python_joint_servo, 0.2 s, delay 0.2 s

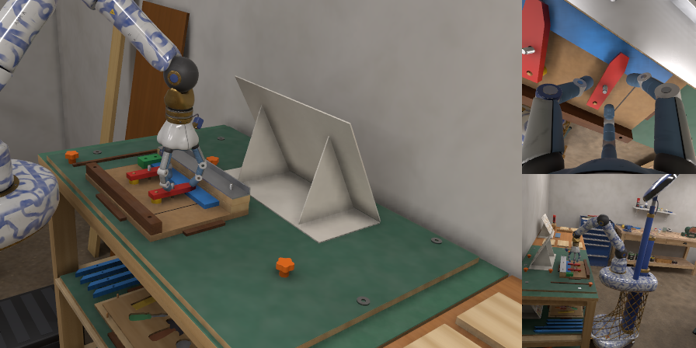R joints -15 34 -50 112 37 52 37, 445 -157 77, 0 6 -100, -2 -100 -6, 55, tips 0 -34 146, 34 18 147, -29 17 146. Torso joints 532. Base. Camera -131 -1149 593, 59 70 -39, 78 -62 8
arm.servo_j([-0.266, 0.600, -0.867, 1.960, 0.646, 0.910, 0.637])
arm.gripper.move(0.055)
arm.move_thumb(0.000, -0.034, 0.146)
arm.move_index(0.034, 0.018, 0.147)
arm.move_middle(-0.029, 0.017, 0.146)
torso.move(0.532)
base.move(0.000, 0.000, 0.000)

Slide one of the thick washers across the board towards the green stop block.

arm.servo_j([-0.353, 0.528, -0.865, 1.856, 0.604, 0.998, 0.717])
arm.gripper.move(0.023)
arm.move_thumb(0.000, -0.017, 0.146)
arm.move_index(0.016, 0.009, 0.147)
arm.move_middle(-0.015, 0.010, 0.146)
